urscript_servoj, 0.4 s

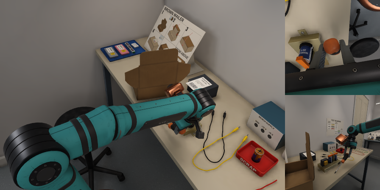R joints -30 -17 124 21 72 -93, 378 274 891, -15 31 -94, -89 -46 0, 33. Base. Camera 160 -434 1703, 6 76 -65, 100 -8 0
servoj([-0.5309, -0.2963, 2.1700, 0.3660, 1.2641, -1.6315])
rq_move(178)
set_base([0.000, 0.000, 0.0000])

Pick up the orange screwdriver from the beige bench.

servoj([-0.8743, -0.2225, 1.9752, -0.1006, 1.3947, -1.4110])
rq_move(185)
set_base([0.000, 0.000, 0.0001])
